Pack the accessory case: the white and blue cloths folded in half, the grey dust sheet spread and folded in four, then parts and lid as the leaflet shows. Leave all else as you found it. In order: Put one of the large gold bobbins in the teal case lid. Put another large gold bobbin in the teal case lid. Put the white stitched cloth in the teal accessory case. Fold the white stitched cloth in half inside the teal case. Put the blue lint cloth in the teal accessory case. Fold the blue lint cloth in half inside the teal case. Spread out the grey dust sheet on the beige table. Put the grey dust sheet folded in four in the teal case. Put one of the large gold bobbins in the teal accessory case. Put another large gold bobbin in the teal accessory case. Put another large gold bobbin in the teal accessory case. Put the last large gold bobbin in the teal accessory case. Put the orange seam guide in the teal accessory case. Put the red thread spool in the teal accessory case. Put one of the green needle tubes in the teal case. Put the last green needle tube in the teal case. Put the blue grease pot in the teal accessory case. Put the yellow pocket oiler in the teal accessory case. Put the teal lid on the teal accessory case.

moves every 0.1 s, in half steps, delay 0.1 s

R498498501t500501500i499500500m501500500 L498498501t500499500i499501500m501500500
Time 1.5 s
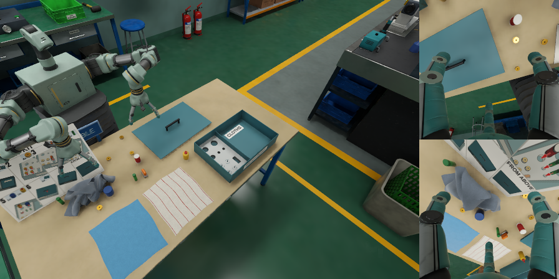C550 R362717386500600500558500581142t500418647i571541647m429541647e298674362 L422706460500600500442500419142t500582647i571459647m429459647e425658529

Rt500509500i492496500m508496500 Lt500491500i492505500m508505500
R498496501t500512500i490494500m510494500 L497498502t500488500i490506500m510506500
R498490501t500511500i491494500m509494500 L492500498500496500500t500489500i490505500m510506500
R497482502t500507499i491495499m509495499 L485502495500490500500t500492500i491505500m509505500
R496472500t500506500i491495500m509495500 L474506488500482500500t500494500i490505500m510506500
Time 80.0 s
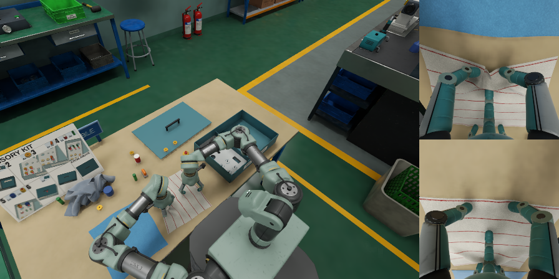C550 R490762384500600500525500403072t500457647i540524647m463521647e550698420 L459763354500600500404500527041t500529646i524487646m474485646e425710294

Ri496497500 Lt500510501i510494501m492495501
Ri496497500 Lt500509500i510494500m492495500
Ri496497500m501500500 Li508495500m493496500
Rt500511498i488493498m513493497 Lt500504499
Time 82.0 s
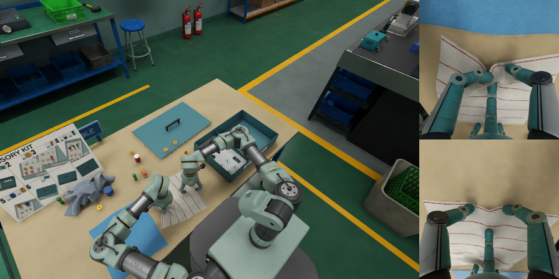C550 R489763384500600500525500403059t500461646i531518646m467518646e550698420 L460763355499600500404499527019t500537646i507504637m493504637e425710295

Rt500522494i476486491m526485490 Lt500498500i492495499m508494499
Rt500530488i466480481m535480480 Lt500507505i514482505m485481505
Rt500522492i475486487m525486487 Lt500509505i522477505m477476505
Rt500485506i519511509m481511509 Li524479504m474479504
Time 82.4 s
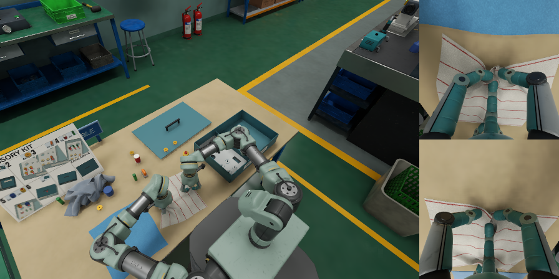C550 R489764384500600500525500403009t500483640i509505638m491505637e549699420 L460763355500600500404500527014t500528644i509500643m492501642e425710294

Rt500475510i528518512m472518513 Lt500506502m486490502
Rt500477507 Li512491501m492495501
Rt500488503i512507503m490506503 Lt500503501i508494501m496497501
R500500500t500493500i507504501m495503501 L500498500m497498501
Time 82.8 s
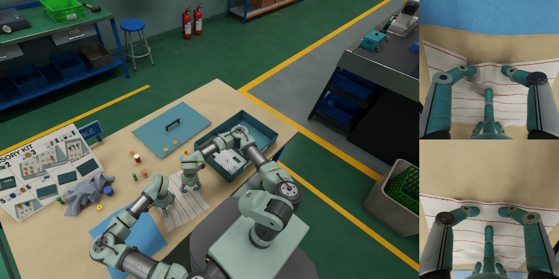C550 R489763383499600500525500403045t500469646i526515646m473515646e549699420 L460763355500600500404500527053t500534647i530481646m470482646e425710294

Ri505503501 Li503498501
Rt500495499 Li502500501
Rt500501500m496502500 Li500501501m499500500
Rt500503501 Li499502501m500501500
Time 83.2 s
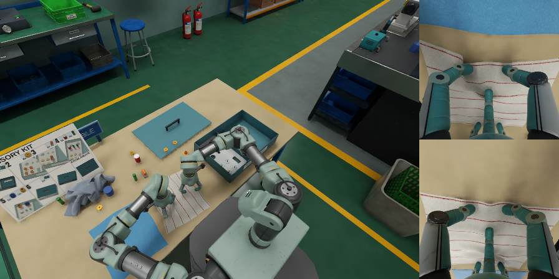C550 R489763384500600500525500403055t500463646i530518646m471517646e549698420 L460763355500600500404500527059t500535647i534478647m468481647e425710295

Ri503501502m497501501 Lt500494498i495504499m506504498
Lt500486496i485510496m516510495
R503502498t500501500 L502500499t500479493i477514491m524514490
R503504498 L503502498t500480492i476514489m523514489
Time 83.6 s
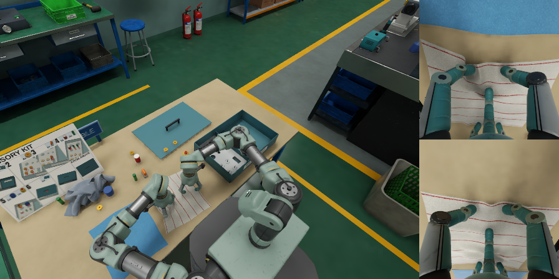C550 R489763384500600500525500403055t500465647i530518647m468518647e549698420 L460763355500600500404500527045t500529645i529483646m475485645e425710295

R505506497m500499500 L505502497t500488496i486508494m513508494
R502508496i502501501m501500500 Lt500499501i498502500m501501501
Rm501500500 L504500500t500512506i510494507m488493508
Ri502501501 Lt500518506i517490508m481488509
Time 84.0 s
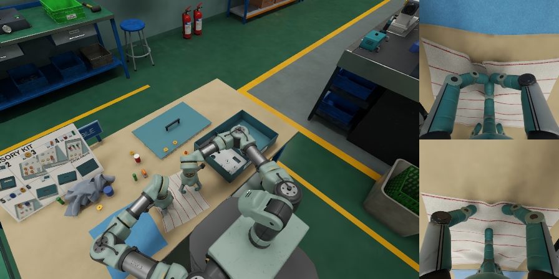C550 R489763383500600500525500403054t500466647i530517647m469517647e549698420 L460763355500600500404500527003t500511640i509495638m494497637e426711294

Rm501500500 Lt500516505i515491507m483490507
Lt500521504i504498503m497498502
Rm501500500 Lt500531504i485509494m516509494
Ri501502501m502500500 Lt500495495i455526478m546526477
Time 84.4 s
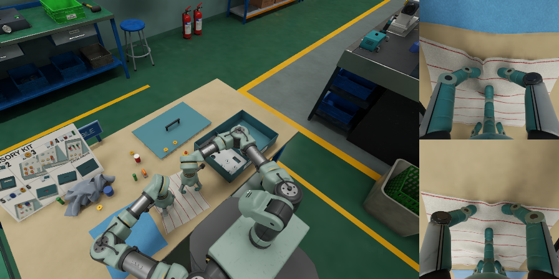C550 R489763383500600500525500403053t500466647i530517647m470517647e549698419 L460763355500600500404500527038t500529646i523487646m478487646e426710295

Lt500491496i464520486m536521486
Lt500496500i505497507m495497507
Lt500499503i522483504m476482504
Ri500502501 Li525480502m474479502
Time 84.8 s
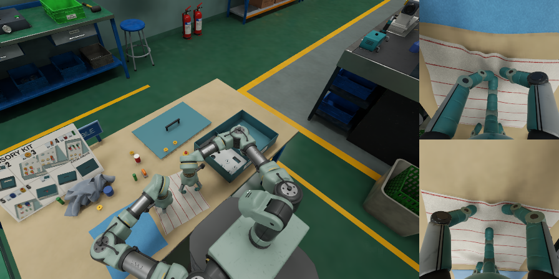C550 R489763383500600500525500403052t500466647i531517647m471517647e549698419 L460763355500600500404500527014t500531644i506504644m495506644e426711295

Lt500497502i524481500m476480500
Li516485499m484485499
R500498500 L502498499500500500500i508492500m492492500
Ri499502501 Li498502501m501501501
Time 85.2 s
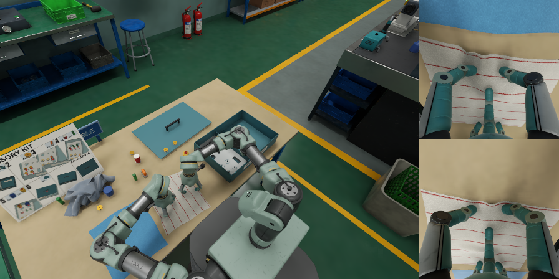C550 R489763383500600500525500403052t500466647i530517647m471517647e549698419 L460763355499600500404499527051t500529647i531481646m469481646e426710295

Lt500501500i494506501m506505501
Rm499500500 L502500499i493505501
Lm504503500
Ri500501500 Lt500502499i497502500m502502500
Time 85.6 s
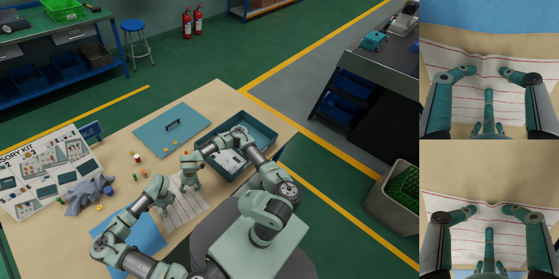C550 R489762383500600500525500403052t500466647i530518647m471517647e549698419 L460763355499600500404499527048t500529647i529483647m471483646e426710295

hold
Lt500499500i498502500m502502500
R502504496i500500499 L502502499t500494498i494503498m505503498
R502506496t500505500i495497500m504497500 L502504499499500498500t500486495i485508494m514508494
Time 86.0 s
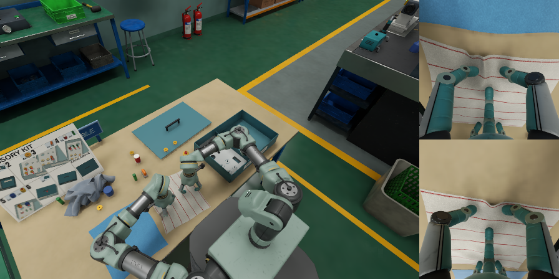C550 R489762383500600500525500403052t500466647i530518647m470517647e549698419 L460763355499600500404499527043t500530647i525486646m474485646e426710295

Ri496497500 Lt500478491i475514487m524514487
R502504496t500505500m504498500 Lt500480491i476514486m524514487
Rt500501500i500499500m501500500 Lt500490497i489507495m512506495
Rt500512496i485491494m516492494 Lt500498501i498501501m502500502
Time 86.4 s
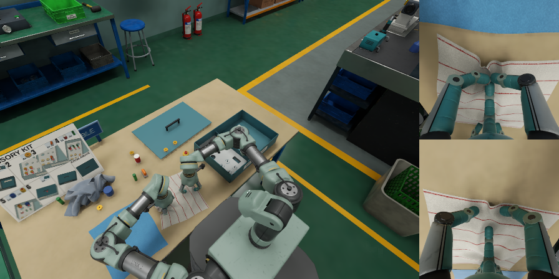C550 R489763383500600500525500403043t500471646i526515646m474515646e549699419 L460764355500600499404500527002t500511640i507497638m492497638e426711295

Rt500522490i473484485m528485485 Lt500501503i502498504m498498504
Rt500524488i470483482m530483481 Lt500501502m498498504
Rt500512495i485491493m515491492 Lt500499502i501499503
Rt500505500i493497499m506497499 Li501499502m499499502
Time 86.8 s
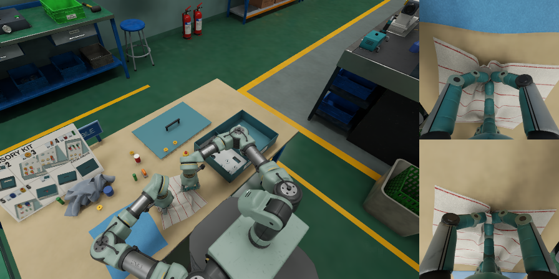C550 R489764383500600500525500403003t500488639i508503637m493504638e549699419 L460764355500600499404500527007t500512643i509495642m490495642e426711295

R501498497t500500502i498500502m501500502 Lt500503502i504498502m497498502
Rt500492503i507506505m492505505 Lt500511502i509495503m492495503
Rt500488504i513509506m486509506 L502500499t500514503i511493503m490494503
Rt500488503i513508505 Lt500513502m491495502
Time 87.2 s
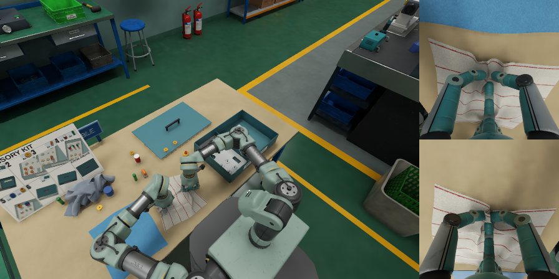C550 R489763383500600500525500403011t500485643i511506642m489506642e549699419 L460763355500600500404500527017t500516645i515492645m485492645e426710295

Rt500489503m492505503 Lt500510502i507496502m492495502
Rt500492502i506503502m495503502 Lt500509501i506497501
Rt500494502i505503502m496503502 Li506497501m494496501
Rt500498501i503502501m498501501 Lt500503501i502499501m498498501
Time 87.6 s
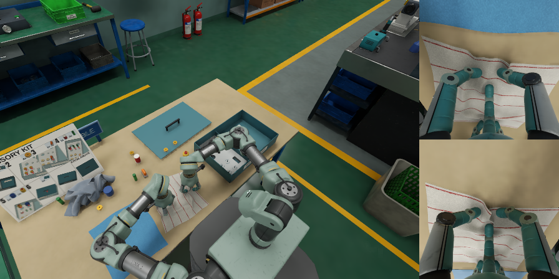C550 R489763383499600500525500403032t500474646i520512646m480512646e549699419 L460763355500600500404500527033t500526646i521488646m479489646e426710295

Rt500508497i490494496m510494495 L503502501t500492498i490506497m509505497
R502504499t500518493i479488489m522487488 Lt500481493i477513489m522512489
Rt500523489i472484482m528484482 Lt500473486i468518478m531518478
Rt500515493i482489489m518490489 Lt500482491i478512485m522512485
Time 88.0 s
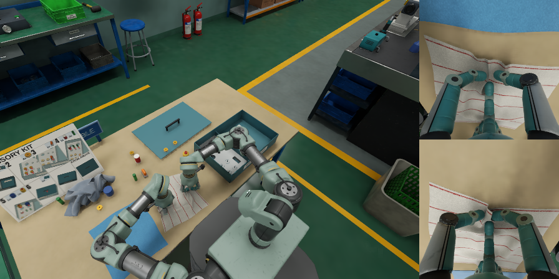C550 R489764383500600500525500403005t500486641i508504640m493504639e549699419 L460764356500600499404500527005t500514642i508496640m492496640e426710295

Rt500505499i491496497m508497497 Lt500515507i515489508m486489508
Rt500501501i496499500m503499500 Lt500519509i517487509m482485510
Rt500498502i500501502m499502502 Lt500520508i519486508m480484509
Rm500502502 Lt500510504i509494503m492495503
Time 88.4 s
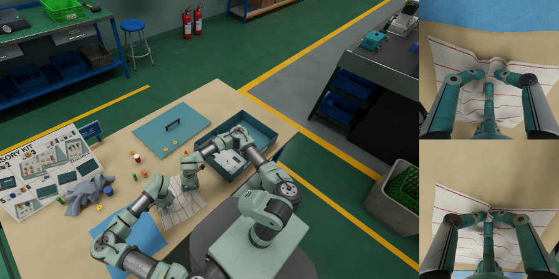C550 R489763383500600500525500403004t500487643i508504641m492503641e549699419 L460763356500600500404500527027t500522646i519489646m481489646e426710295

Rt500500501 Lm497498501
Rm501500501 Lt500504501
Ri498500500 Li501499501m500499501
Rt500501500i498499500m502499500 Li500499500m500499500
Ri499500500m501500500 Lt500503500m500499500
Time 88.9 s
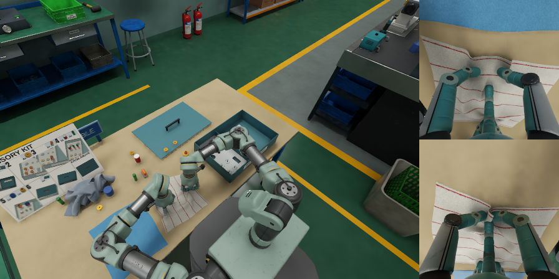C550 R489763383500600500525500403005t500487644i509505643m492504643e549699419 L461763356500600500404500527035t500525647i523487647m478487647e426710295

Rt500499501i501501501m499501501 Lt500502500i499500500m500499500
Rt500498502m498501502
Rt500497502i502502502m497502502 Li499500500
Lt500501500i499500500m501500500
Ri502501501 Li498501500
Ri502501501m498501501 Lt500500501
hold
Ri502501501m498501501 Lt500499501
hold
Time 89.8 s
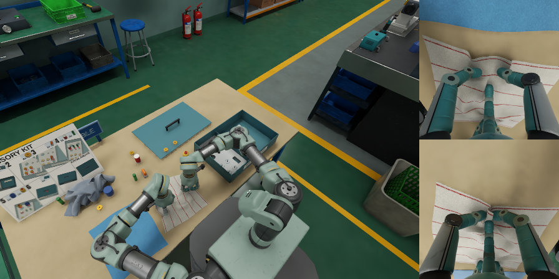C550 R489763383500600500525500403009t500486645i510506645m490506645e549699419 L460763356500600500404500527032t500525647i520488647m479488647e426710295

Rt500502500i496498499m504498499
Rt500511495i485491491m515491491
Rt500520488i475485480m526485479
Rt500523485i471484475m529484474 Lt500500499m500501500
Rm528485475
Ri472484476m527485476
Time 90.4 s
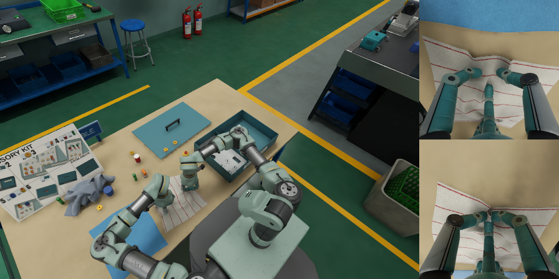C550 R489763383500600500525500403002t500489644i508504643m494503643e549699419 L460763356500600500404500527031t500524647i520488647m479488647e426710295

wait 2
L502500499m501500500
L502498499
L502494499
L501488497t500505500i505497500m496497500
L501484497t500513500i513492500m488493500
L502480499t500520500i518489500m481489500
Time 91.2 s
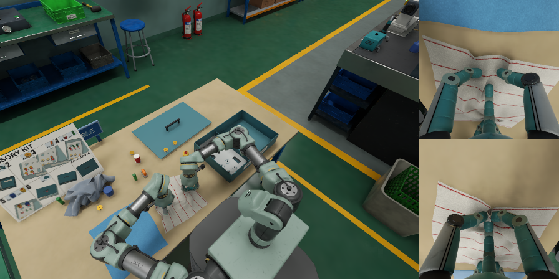C550 R489763383500600500525500403002t500490644i508504643m494503643e549699419 L460762356500600499404500527032t500525646i521488647m479488646e426710296

L502482499t500523500i520488500m479488500
L502482499
L499486498502504499500t500508500
L496490500502506499500
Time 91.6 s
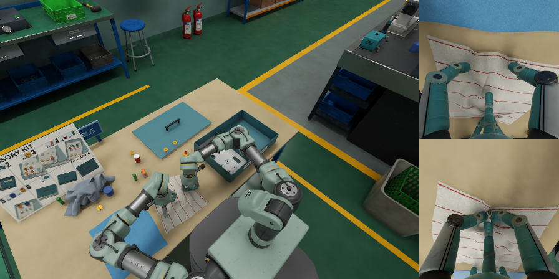C550 R489763383500600500525500403002t500490644i508504643m494503643e549699419 L460760356500600499404500527082t500550646i542476647m458476647e425708296

L493496500502508499500
L493498500502508499500
L494498499502508499500
L494496499502508499500
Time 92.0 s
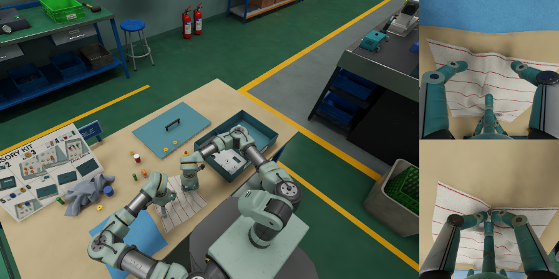C550 R489763383500600500525500403002t500490644i508504643m494503643e549699419 L459759356501600500405501530087t500552646i544474647m455474646e425707295

L494496499502508499500
L493496500502508499500
L493498500502508499500
L493498500502508499500
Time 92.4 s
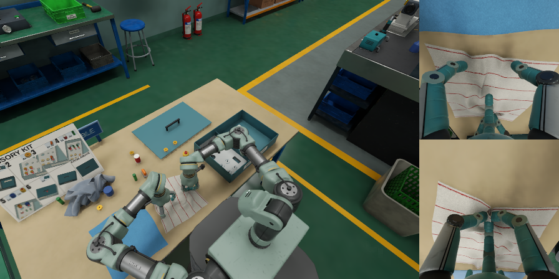C550 R489763383500600500525500403002t500490644i508504643m494503643e549699419 L458759356502600501406501535087t500552646i544474647m455474646e424707294

L494498499502508499500
L494498499502508499500
L494498499502508499500
L493496500502508499500
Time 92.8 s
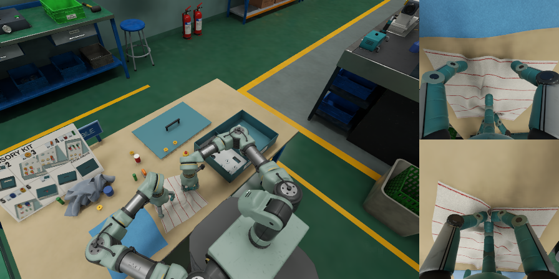C550 R489763383500600500525500403002t500490644i508504643m494503643e549699419 L457759356503600502408502539087t500552646i544474647m455474646e424707293

L496496500502506499500
hold
hold
hold
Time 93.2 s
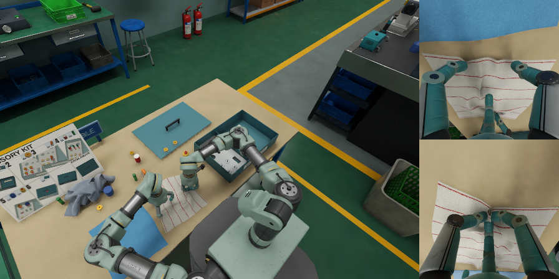C550 R489763383500600500525500403002t500490644i508504643m494503643e549699419 L456759356503600503410502543087t500552646i544474647m455474646e423706292

Lt500508500i507496500m493496500
L503500498
L506502498i506497500
L507504500
L510504501
